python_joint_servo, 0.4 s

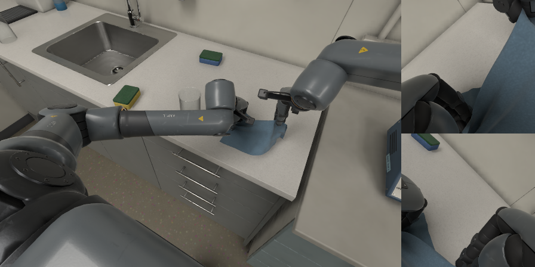R joints 102 39 -100 88 -106 50 -112, 582 44 108, -2 -1 -100, 97 23 -2, 0, tips 15 37 125, 24 47 124, 6 47 125, -14 43 56. L joints 31 55 -51 114 26 -67 61, 577 169 16, 0 0 -100, -100 5 0, 13, tips 17 -31 123, 25 -59 124, 6 -61 124, -13 -40 66. Torso joints 717. Camera 115 37 555, 53 31 -79, 50 -87 0
right.servo_j([1.778, 0.689, -1.749, 1.536, -1.857, 0.878, -1.958])
right.gripper.move(0.000)
right.move_thumb(0.015, 0.037, 0.125)
right.move_index(0.024, 0.047, 0.124)
right.move_middle(0.006, 0.047, 0.125)
right.move_ring(-0.014, 0.043, 0.056)
left.servo_j([0.538, 0.957, -0.886, 1.990, 0.453, -1.172, 1.067])
left.gripper.move(0.013)
left.move_thumb(0.017, -0.031, 0.123)
left.move_index(0.025, -0.059, 0.124)
left.move_middle(0.006, -0.061, 0.124)
left.move_ring(-0.013, -0.040, 0.066)
torso.move(0.717)

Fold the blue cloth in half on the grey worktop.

right.servo_j([1.777, 0.681, -1.749, 1.527, -1.858, 0.881, -1.951])
right.move_thumb(0.021, 0.069, 0.111)
right.move_index(0.023, 0.034, 0.118)
right.move_middle(0.006, 0.034, 0.117)
right.move_ring(-0.013, 0.042, 0.056)
left.servo_j([0.535, 0.951, -0.893, 1.978, 0.449, -1.166, 1.066])
left.gripper.move(0.003)
left.move_thumb(0.017, -0.036, 0.123)
left.move_index(0.024, -0.052, 0.124)
left.move_middle(0.006, -0.055, 0.124)
left.move_ring(-0.013, -0.040, 0.067)
